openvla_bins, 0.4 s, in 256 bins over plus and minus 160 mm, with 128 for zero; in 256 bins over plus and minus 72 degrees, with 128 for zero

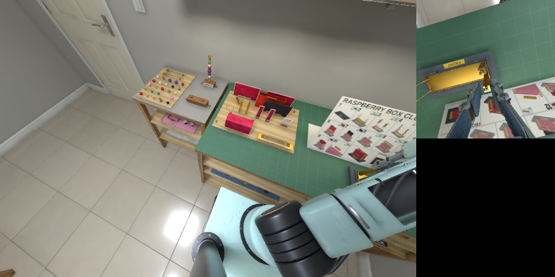R 770 128 615, 0 52 85, -92 -34 21, 22. Base. Camera 720, 0 -52 -85

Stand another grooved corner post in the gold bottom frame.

123 112 110 128 128 128 41 128 128 128
